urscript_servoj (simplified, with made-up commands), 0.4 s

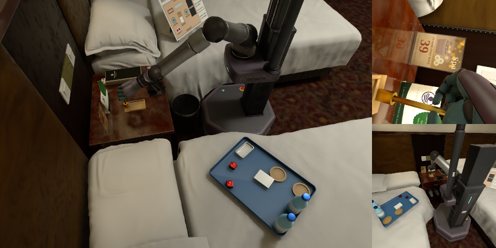R joints -43 60 -35 85 0 -20 -31, 745 183 667, 69 -45 -57, 58 82 5, 4, tips 17 32 106, 18 58 108, 6 43 70, -10 41 62, -21 40 56. Torso joints 433. Base. Camera 476 1063 1546, -5 -59 -80, -100 10 -1
servoj([-0.7579, 1.0477, -0.6188, 1.4790, -0.0034, -0.3513, -0.5470])
rq_move(244)
set_thumb([0.017, 0.032, 0.106])
set_index([0.018, 0.058, 0.108])
set_middle([0.006, 0.043, 0.070])
set_ring([-0.010, 0.041, 0.062])
set_little([-0.021, 0.040, 0.056])
set_torso([0.433])
set_base([0.000, 0.000, 0.0000])

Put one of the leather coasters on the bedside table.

servoj([-0.7572, 1.0425, -0.6181, 1.4813, -0.0067, -0.3495, -0.5473])
rq_move(225)
set_thumb([0.017, 0.027, 0.106])
set_index([0.017, 0.068, 0.108])
set_middle([0.006, 0.043, 0.073])
set_ring([-0.010, 0.041, 0.064])
set_little([-0.021, 0.039, 0.059])
